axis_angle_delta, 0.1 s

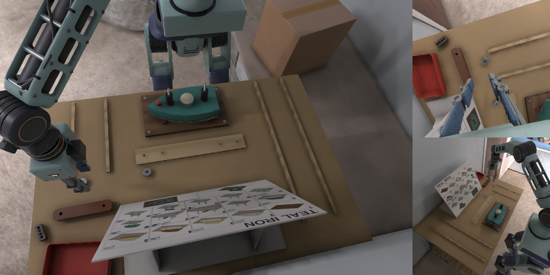R 538 -365 105, 0 1 -100, -100 1 0, 42. Base. Camera 795 -154 747, -43 16 -89, 20 98 7

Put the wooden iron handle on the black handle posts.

position: 4.1 -2.1 -2.6; rotation: -0.58 -0.81 -0.01 0.7
